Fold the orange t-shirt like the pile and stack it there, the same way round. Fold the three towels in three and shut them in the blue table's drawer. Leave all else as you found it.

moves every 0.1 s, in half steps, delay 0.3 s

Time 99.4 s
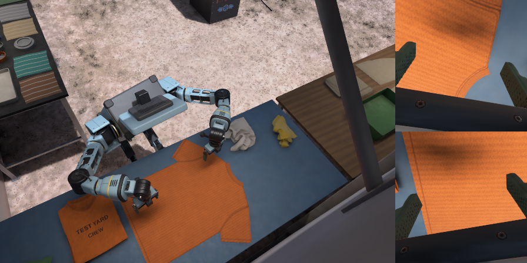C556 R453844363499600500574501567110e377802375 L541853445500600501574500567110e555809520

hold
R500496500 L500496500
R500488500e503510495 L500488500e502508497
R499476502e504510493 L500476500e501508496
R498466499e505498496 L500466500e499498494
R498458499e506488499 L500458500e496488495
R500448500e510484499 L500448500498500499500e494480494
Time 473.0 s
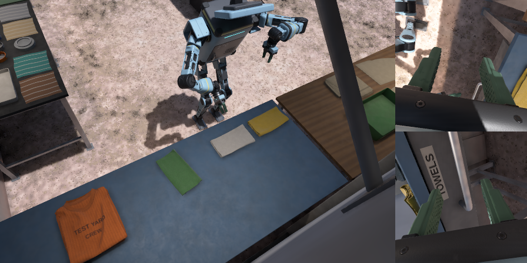C556 R574895561544550425474587543050e498822566 L642822629500600500550500413050e700780679

hold
R501500498
hold
R501500498
hold
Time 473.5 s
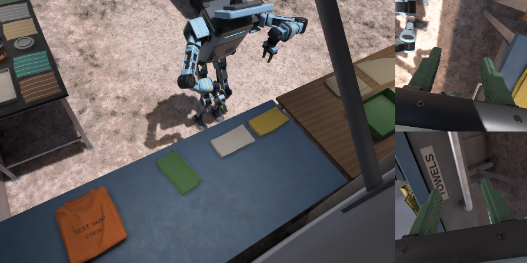C556 R574895561544550425475587543050e498822566 L642822629500600500550500413050e700780679

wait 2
R507506490498500499488
R514514478495500497500
R523522465492500495500
R529526457490500493500
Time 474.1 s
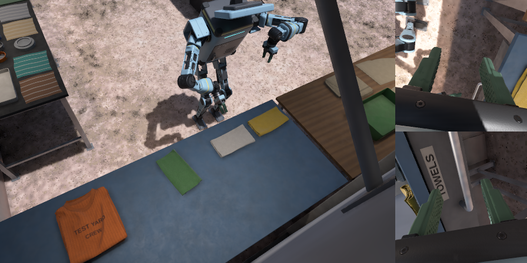C556 R574895561544550425475587543050e498822566 L642822629500600500550500413050e700780679

R532528452492500495500e534514503
R527526451495500497500e533508500
R522518459497500498500
R516514472
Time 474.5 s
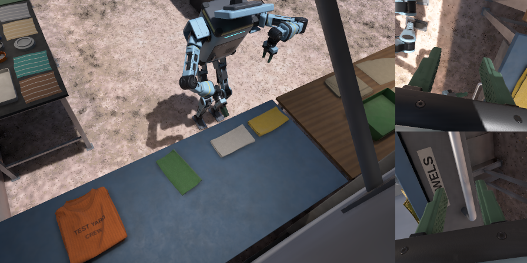C556 R579899554546544423478590538038e502826567 L642822629500600500550500413050e700780679

R508508484
hold
hold
hold
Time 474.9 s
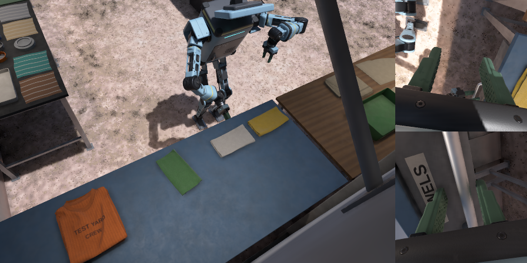C556 R584904545546541421480591535038e508827568 L642822629500600500550500413050e700780679

hold
hold
hold
R501500503
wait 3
R500500500500500500462
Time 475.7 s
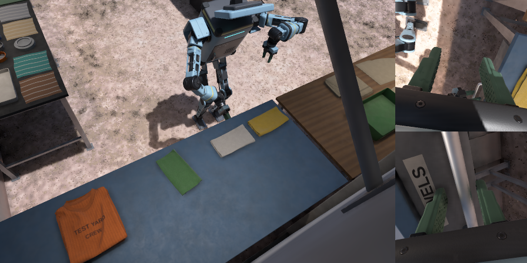C556 R584904545546541421480591536038e508827568 L642822629500600500550500413050e700780679

hold
hold
hold
hold
hold
